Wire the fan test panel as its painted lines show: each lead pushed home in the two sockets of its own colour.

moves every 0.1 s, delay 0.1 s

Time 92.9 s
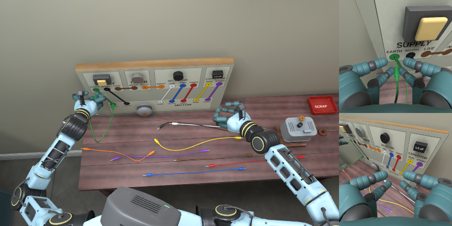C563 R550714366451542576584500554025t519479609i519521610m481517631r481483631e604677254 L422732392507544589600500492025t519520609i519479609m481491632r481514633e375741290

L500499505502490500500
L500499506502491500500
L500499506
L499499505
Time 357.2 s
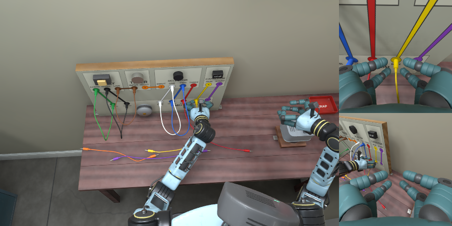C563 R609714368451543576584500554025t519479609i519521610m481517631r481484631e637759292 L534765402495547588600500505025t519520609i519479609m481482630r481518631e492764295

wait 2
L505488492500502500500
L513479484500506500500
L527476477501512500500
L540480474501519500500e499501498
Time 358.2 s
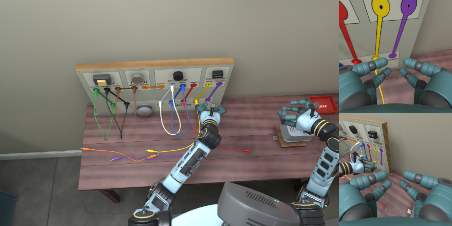C563 R609714368451543576584500554025t519479609i519521610m481517631r481484631e637759291 L550758392517546587598500480025t519520609i519479609m481483631r481517631e492765294

L554511473501534499500e487499506
L552513473501535499500
L548516472501535499500
L545517471501536499500
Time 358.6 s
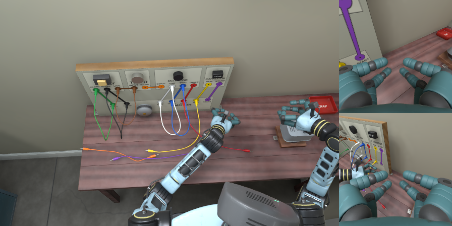C563 R609714368451543576584500554025t519479609i519521610m481517631r481484631e637759292 L569761383547545576585500447025t519520609i519479609m481483631r481517631e489764295

L540518471501536499500
L536518471500536498500
L531519471500536498500
L526519471500536498500
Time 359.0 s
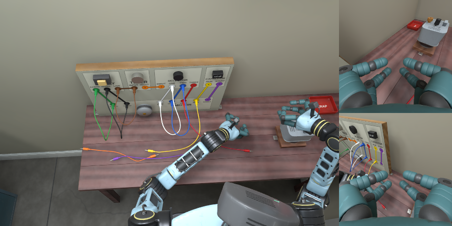C563 R609714368451543576584500554025t519479609i519521610m481517631r481484631e637759292 L583766374573545552558501419025t519520609i519479609m481483631r481517631e484762300

L521520471500535498500
L517522471500535499500
L511526472500535499500
L507529473500534498500
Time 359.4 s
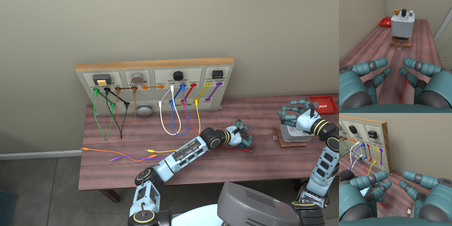C563 R609714368451543576584500554025t519479609i519521610m481517631r481484631e637759292 L592773363587544521523501403025t519520609i519479609m481483631r481517631e482756307

L503529478499527498500
L501526485499518498500
L499518491500510499500
L499511496
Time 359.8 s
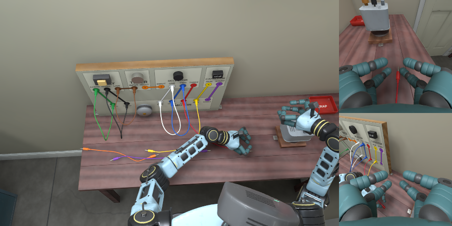C563 R609714368451543576584500554025t519479609i519521610m481517631r481484631e637759292 L594783356590543493492500400025t519520609i519479609m481483631r481517631e487755308

hold
hold
hold
hold
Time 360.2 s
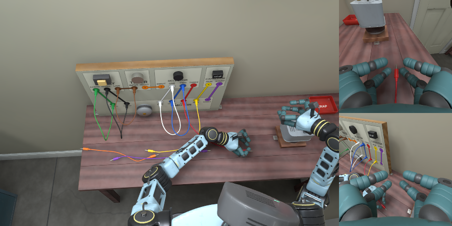C563 R609714368451543576584500554025t519479609i519521610m481517631r481484631e637759292 L594786355590542489488500401025t519520609i519479609m481483631r481517631e489755308

L500504497
L500508496500501499500
L500513496
L500515497
L499514498
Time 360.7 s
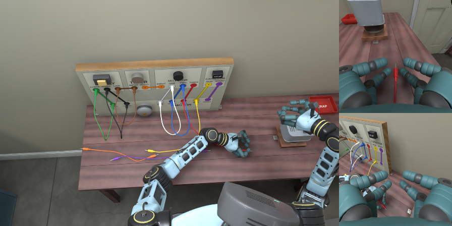C563 R609714368451543576584500554025t519479609i519521610m481517631r481484631e637759292 L594788354590542488487500401025t519520609i519479609m481483631r481517631e490755307

L499511499
hold
hold
hold
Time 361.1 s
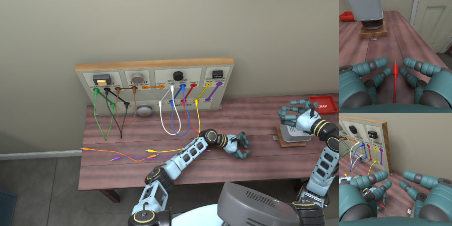C563 R609714368451543576584500554025t519479609i519521610m481517631r481484631e637759292 L594792354590542488487500401025t519520609i519479609m481483631r481517631e492756307

hold
Lm500508500r500492500
Lm500507501r500492501
Lr500494501
Lm499500501r499500501
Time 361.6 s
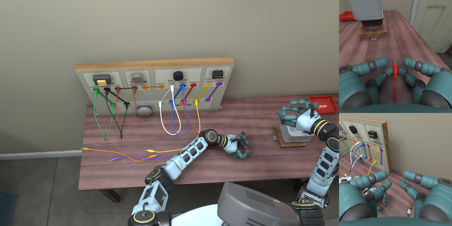C563 R609714368451543576584500554025t519479609i519521610m481517631r481484631e637759292 L594792354590542488487500401025t519520609i519479609m481487632r481513632e492756307

Lm498500501r498501501
Lm498500500r498501500
Lm498499501r498502501
Lm498498501r498503501
Lm498497501r498503501
Lm498496501r498504501
Lm498496501r498504501
Lm498496501r498505501
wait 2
Lm500510496r500489496
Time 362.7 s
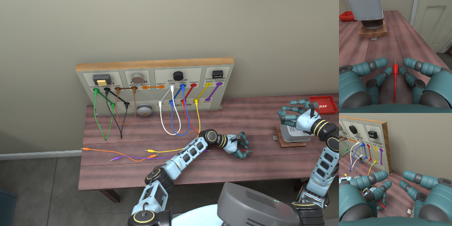C563 R609714368451543576584500554025t519479609i519521610m481517631r481484631e637759292 L594792354590542488487500401025t519520609i519479609m481485634r481516633e492756307

Lm500511496r500487496
Lm500510496r500488496
Lm499506497r499493498
Lm499507497r499493498
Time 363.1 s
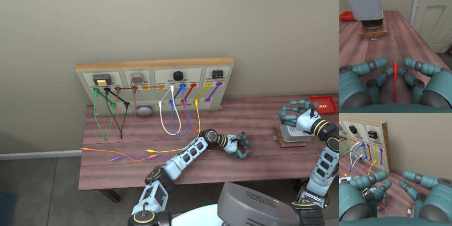C563 R609714368451543576584500554025t519479609i519521610m481517631r481484631e637759292 L594792354590542488487500401025t519520609i519479609m481488632r481512632e492756307

Lm499507498r499494498
hold
hold
hold
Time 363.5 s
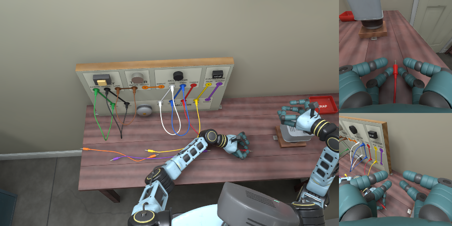C563 R609714368451543576584500554025t519479609i519521610m481517631r481484631e637759292 L594792354590542488487500401025t519520609i519479609m481488632r481512632e492756307

L495486500500495500500
L490471502500488501500
L483458504500479501500e455502499
L476451505500472500500e449500497
